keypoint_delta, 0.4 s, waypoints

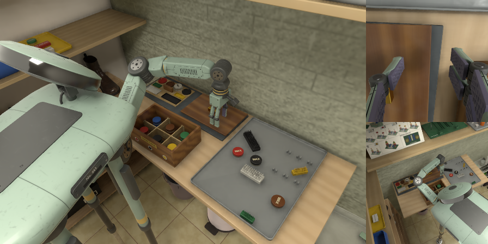R 101 759 815, -1 100 0, -66 0 -75, 64. Base. Camera 864, -6 69 73, 100 8 0

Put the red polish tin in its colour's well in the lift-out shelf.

R563512382501500498500500498 B500500500
